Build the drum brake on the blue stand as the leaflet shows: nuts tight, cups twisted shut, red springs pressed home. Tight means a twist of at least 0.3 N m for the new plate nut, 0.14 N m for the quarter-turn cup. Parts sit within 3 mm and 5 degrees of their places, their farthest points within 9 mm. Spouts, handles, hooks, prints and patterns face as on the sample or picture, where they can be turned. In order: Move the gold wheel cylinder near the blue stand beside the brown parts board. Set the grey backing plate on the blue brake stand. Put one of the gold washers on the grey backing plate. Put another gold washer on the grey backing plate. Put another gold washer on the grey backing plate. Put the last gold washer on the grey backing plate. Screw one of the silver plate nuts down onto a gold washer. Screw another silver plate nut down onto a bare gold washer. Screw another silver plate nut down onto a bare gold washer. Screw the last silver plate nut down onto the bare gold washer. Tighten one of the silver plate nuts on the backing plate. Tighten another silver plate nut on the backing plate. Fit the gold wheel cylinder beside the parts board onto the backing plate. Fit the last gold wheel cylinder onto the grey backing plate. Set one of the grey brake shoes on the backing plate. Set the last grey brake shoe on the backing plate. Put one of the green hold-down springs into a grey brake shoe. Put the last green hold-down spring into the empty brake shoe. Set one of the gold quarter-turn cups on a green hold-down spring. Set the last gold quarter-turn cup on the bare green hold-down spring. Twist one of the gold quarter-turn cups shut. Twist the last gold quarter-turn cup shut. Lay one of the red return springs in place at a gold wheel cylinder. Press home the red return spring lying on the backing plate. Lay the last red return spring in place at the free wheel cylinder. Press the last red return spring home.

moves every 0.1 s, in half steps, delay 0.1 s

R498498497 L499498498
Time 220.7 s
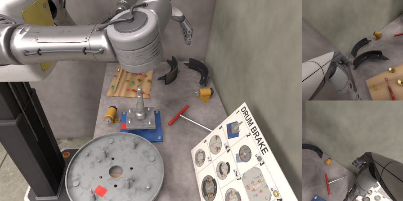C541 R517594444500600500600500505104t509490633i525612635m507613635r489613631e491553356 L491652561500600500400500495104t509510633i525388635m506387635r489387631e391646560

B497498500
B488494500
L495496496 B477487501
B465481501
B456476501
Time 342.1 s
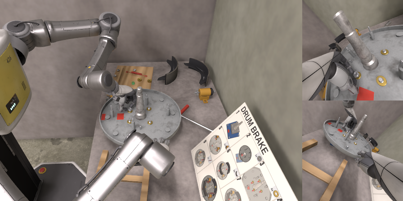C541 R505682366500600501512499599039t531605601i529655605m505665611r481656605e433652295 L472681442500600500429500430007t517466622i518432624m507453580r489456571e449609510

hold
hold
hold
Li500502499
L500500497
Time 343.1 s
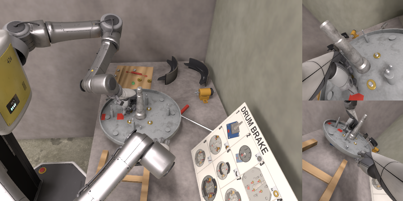C541 R505682366500600501512499599040t531605601i529655605m505667609r481656605e433652295 L479681440500600500429500430007t517467622i519434623m507453580r489456571e451609507

L470498544i500500501
Rm500497503 L456500525t501497500
Rm500496504 L464500494t501493499e505504489
Rm500497502 L497500465e517504463
Rm500500499 L525500457t500499500e520502456
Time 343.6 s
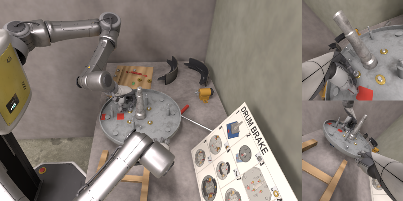C541 R505682366500600501512499599039t531605601i529655605m505664612r481656605e433652295 L473681441500600500429500430007t517465622i518430625m507453580r489456571e450609508

L539500479e509498481
Rm500499501 L531500512t500501500i501504498
L501496539i500501499
L469498545
L455498523
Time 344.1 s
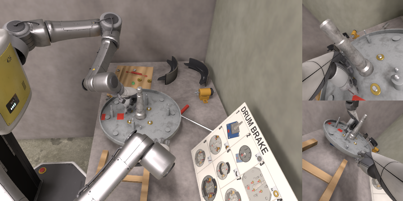C541 R505682365500600501512499599039t531605601i529655605m505665610r481656605e433652295 L476681443500600500429500430012t516471623i519433623m507453580r489456571e449608510

Rm500498503 L464500494t501494498
L497500465t501497499
L527500458t500499500e520500456
Rm501500500 L539498479e510490480
L531500512i501505499
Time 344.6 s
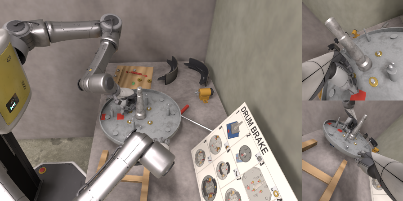C541 R505682366500600501512499599039t531605601i529655605m505665611r481656605e433652295 L477681438500600500429500430007t517466622i518431624m507453580r489456571e451609505

L501498539i500502500
Rm499499501 L470498544i500501500
L456498522i499500500
L464500494t501494499
Rm500499501 L495500466
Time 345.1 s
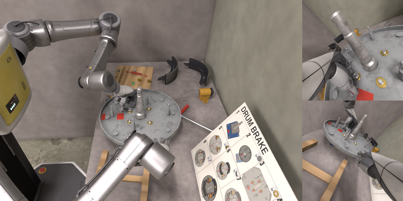C541 R504682366500600501512499599039t531605601i529655605m504665610r481656605e433652295 L473681443500600499429500430007t517466622i518433624m507453580r489456571e449609510

L527500458
L539500479i501503499e511492477
Rm500500501 L531500512i501505498
L501496539i500502500
L470496544t500501500
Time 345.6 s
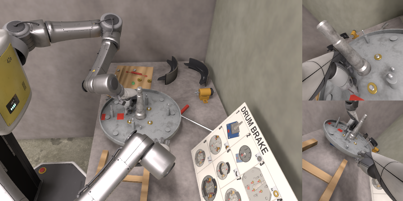C541 R505682366500600501512499599040t531605601i529655605m505667609r481656605e433652295 L479681441500600499429499430008t517468623i518433624m507453580r489456571e450608508

Rm500497503 L456498522i500499500
Rm500496504 L464500494t501494499
Rm500497503 L495500466
Rm500500499 L527500458t500499500
L540498481i500503500
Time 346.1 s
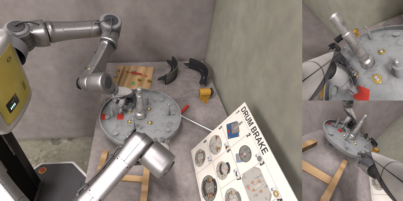C541 R505682366500600501512499599039t531605601i529655605m505665610r481656605e433652295 L476682438500600500429500430008t517466623i518430624m507453580r489456571e451610506

L531498512i501505499e497488507
Rm500499502 L498498538
L469498545i500501500
Rm500499502 L456500525
L466500495t501494499
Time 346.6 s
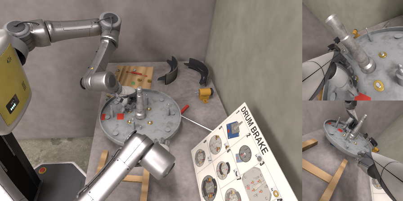C541 R504682366500600501512499599039t531605601i529655605m505666610r481656605e433652295 L473681444500600499429500430008t517467623i518433624m507453580r489456571e448609511

L497500465t501497499
L525498457
L538498480
L531498512t500501500i501505498e497490507
Rm499499501 L501498539i500502499e486486532
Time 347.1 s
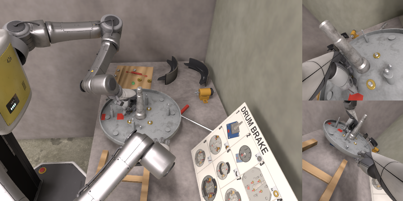C541 R505682366500600501512499599040t531605601i529655605m505666610r481656605e433652295 L479682439499600500429500430006t517465622i518432624m507453580r489456571e451609507

Rm499499501 L470498544i500500499e483494535
L453500527
Rm500499500 L462500498t501494499
L495500466
Rm501500500 L527500458t500499500
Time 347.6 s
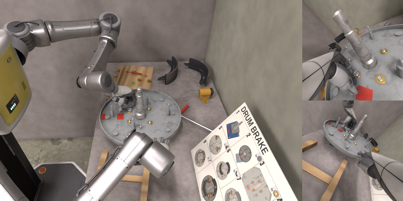C541 R504682366500600501512499599039t531605601i529655605m504665610r481656605e433652295 L473681441500600500429500430008t517466622i518430624m507453580r489456571e450609508

Rm500499501 L539498479i500502500
L531498512i501505499
Rm500499501 L501496539i500502500
Rm500498502 L470498544
Rm500498503 L456500525e492500513
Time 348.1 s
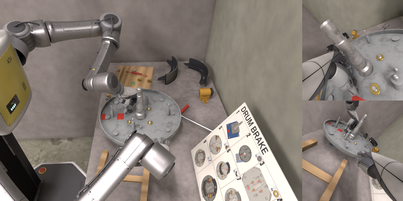C541 R505682365500600501512499599039t531605601i529655605m505666609r481656605e433652295 L477681442500600499429499430012t516471623i518433624m507453580r489456571e449609510

L463502497t501494499
L495500466t501496499
Rm500500501 L523500456t500501500i500498500
L532496472t499503500i500500499
Rm500500499 L519496499
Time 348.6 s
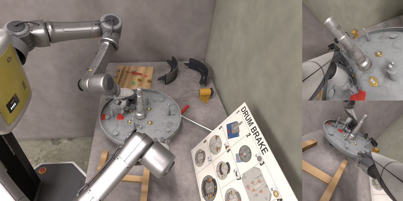C541 R505682366500600501512499599040t531605601i529655605m505666610r481656605e433652295 L477681438499600500429500430010t517468622i518430624m507453580r489456571e451610505

Rm500496504 L498496521
Rm500499501 L483498527
Rm500500499 L484498519
Rm500501498
Rm500501497
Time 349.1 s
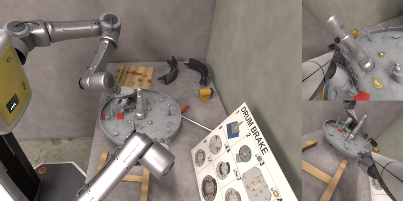C541 R505682366501600502512498599039t531605601i529655605m505664612r481656605e433652295 L475681441500600500429500430011t517468622i518429624m507453580r489456571e450609509

Rm500501497
Rm500501497
Rm500501497
Rm500501496
Rm500501495
Rm500499498
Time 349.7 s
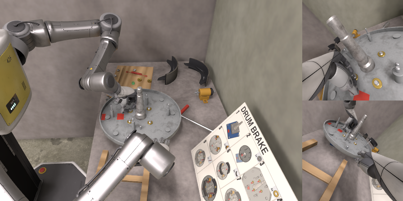C541 R505682366500600501512499599039t531605601i529655605m505665608r481656605e433652295 L475681441500600500429500430011t517468622i518429624m507453580r489456571e450609509

Rm500500499 L496498501502496499500i500501500e504492492
Rm500502500 L494498499508474494500e521472455
Rm500501501 L495498496515454489500t500498500i500502500e534452421
Rm500499502 L498500494511464492500t500498499i500502499e528456433
L500500497505484496500t501491497i502509496m500500498r500500498e512468462
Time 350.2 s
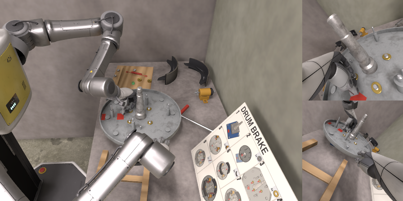C541 R505682365500600501512499599039t531605601i529655605m505666609r481656605e433651295 L475681441504600507446508416008t517467622i518431623m507453580r489456571e454602498

Lt500497500i500503500m500500501r500501500
Rm500499502 Lt500497501i499498501m500500501r500500501
Rm500499502 L497498502t500493498i501507497m500499500r499500500
Rm500499502 Lt502480491i504520489m500500497r500500497
Rm500499501 Lt503470484i506529481m500500496r500500497
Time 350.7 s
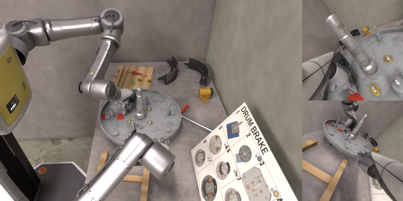C541 R505682366500600501512499599039t531605601i529655605m505666610r481656605e433652295 L475682441504600507447508416003t517463621i519435622m507453578r489457569e455600497

L500500503t503469484m500500497r500500497
L498514501t504468483i506528482m500500497r500500497
L498526501t504467483m500500497r500500497
L500528503500508500500t504468484m500500497r500499497
L500524503501516502500t504469486i506529482m500500497r500499497
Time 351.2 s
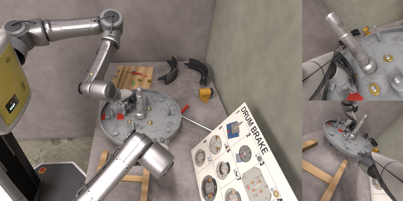C541 R504682366500600501512499599039t531605601i529655605m504665610r481656605e433652295 L475682441505600507446508416003t518463620i519434622m507453573r489456565e455601497

L501522504501520502500t503469487m500500497r500499497
L501522504501522502500t503469487m500500497r500499497
Rm500501500 L499522506500522500500t503469487m500499497
L498522504500520500500t503469487r500499498
L498522504501520502500t503468487m500499498r500499499
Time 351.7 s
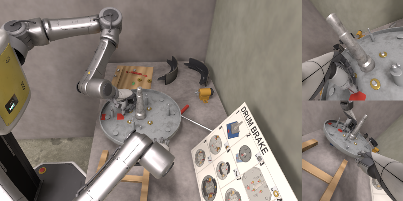C541 R504682366500600501512499599040t531605601i529655605m505667609r481656605e433652295 L475682441507600506432509427004t518463620i519434622m507452569r489454561e454600500

Rm500501499 L500522503501522502500t503469487e497500507
Rm500499500 L501522504501522502500t503469487
Rm500501499 L499522506501522502500t503469487
Rm500499500 L499522506501520502500t503468487
Rm500499501 L498522504501516502500t503468487
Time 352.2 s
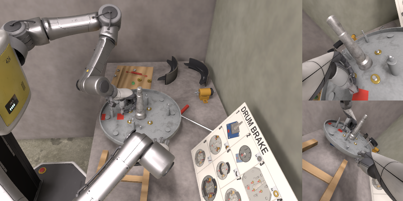C541 R504682366500600501512499599039t531605601i529655605m505666610r481656605e433652295 L475682441507600504420509440004t518463620i519434622m507452567r489454560e452598503

Rm500500499 L498522504501514502500t503468487
Rm500501499 L499522506501514502500t503468487
L499522506501514502500t504469487
Rm500501498 L498522504503514500500t504468487
Rm500502497 L499522506503514500500t504468487
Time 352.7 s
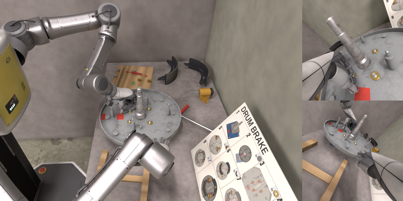C541 R504682366500600501512499599040t531605601i529655605m505666610r481656605e433652295 L475682441508600504415509447004t518463620i519434622m507452567r489454560e451597505

Rm500500499 L499522506501514502500t504469487
L499522506501514502500t504469486
L499522506501514502500t504469486
Rm500501497 L499522506503514500500t504468487
Rm500501497 L499522506503514500500t504468487
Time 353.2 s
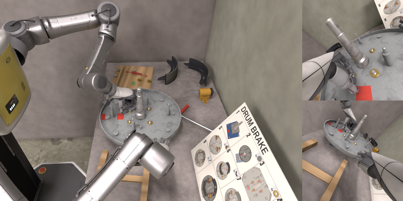C541 R504682366501600501512499599039t531605601i529655605m505665611r481656605e433652295 L475682441508600503411509456004t518463620i519434622m507452567r489454560e450597508

Rm500501496 L499522506501514502500t504469487e497504507
Rm500502495 L499522506501514502500t504469486
Rm500502495 L499522506501514502500t504469486
Rm500500501 L499522506501514502500t504468486
L499522506503514500500t504468487
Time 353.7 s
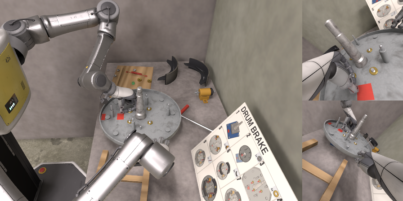C541 R504682366500600501512499599040t531605601i529655605m505667608r481656605e433652295 L475682441508600502406508466004t518463620i519434622m507452567r489454560e449595510

L499522508502514499500t504468486
L499522508500514500500t504468486
L499522508500512500500t504468486
L499522508501508502500t504468486i507531481
Lt504468486
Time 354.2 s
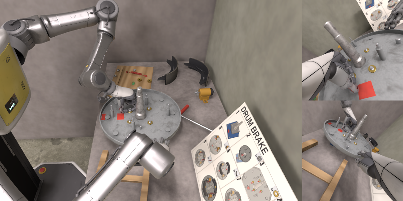C541 R504682366500600501512499599039t531605601i529655605m505666610r481656605e433652295 L475682440509600502404509474004t518463620i518433622m507452567r489454560e448595512

Lt504468486
Lt504468486
Lt504468486
Lt504468486
L499520508t502476491i505524487
L500508510t501492498i502509497
L499496508t500501500i500500501
L499494508i500499500
L499494508
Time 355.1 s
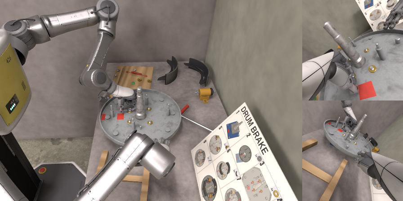C541 R505682366500600501512499599040t531605601i529655605m505666609r481656605e433652295 L475682441508600502404508474007t517466621i519432623m507452567r489454560e447594513

hold
Rm500499501 L497496502e500492497
L498496501
L497496500
hold
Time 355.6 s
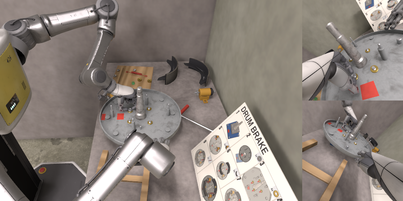C541 R505682366500600501512499599039t531605601i529655605m505666610r481656605e433652295 L475681441508600502404508475007t517465620i519432622m507452567r489454560e447592513

L498498501t501498499
hold
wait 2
L498500501500480500500t499503502i499498501m500501513r500503511
L498500501500460500500t499504503
L499500498500450500500e524512455
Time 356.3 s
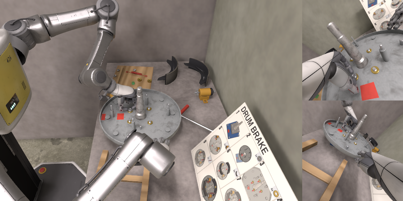C541 R505682366500600501512499599039t531605601i529655605m505666610r481656605e433652295 L475681442508600503408508462009t517467622i518431623m507453578r489457569e449594510

Rm500499501 L499500498502454499500t500500501i500501500
L497500500502470499500t500497499
L496504501t501491497i502508497m500500498r500500498
Rm500499502 L498502501t500497500i500502500m499500500r500500501
Lt500501501i500503501m500500501r500500501
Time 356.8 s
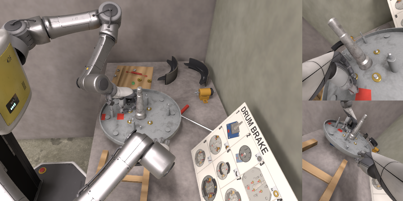C541 R505682366500600501512499599039t531605601i529655605m505666610r481656605e433652295 L475681441507600505418509443005t517464621i519434622m507453579r489457570e452596504

Lt500490497i501509496m500500499r500499500
Rm500500501 Lt502476490i504521488m500500497r500500497
Rm500499501 Lt504467483i507529480m500500496
Rm500497503 L498502501t504468483i506527482m500500497r500500497
Rm500495505 L498520501t504466482i505529481m500500497r500500497
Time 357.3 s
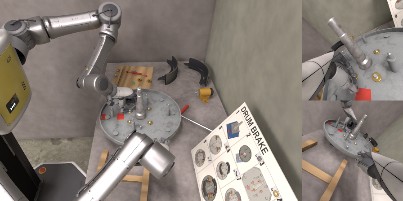C541 R505682366501600501512499599038t531605601i529655605m505664612r481656605e433652295 L475682441507600505418509443003t517464622i519436622m507453575r489456568e452596504

Rm500501499 L498536501t504466482m500500497r500500497
Rm500502497 L500536503500504500500t504467484i506529481m500500497r500499497
Rm501503496 L501532502501508502500t504468486m500500497r500499497
Rm501502496 L501532502500512503500t504468487m500500497r500499497
Rm501502496 L501532502500512503500t503468487m500500497r500499497
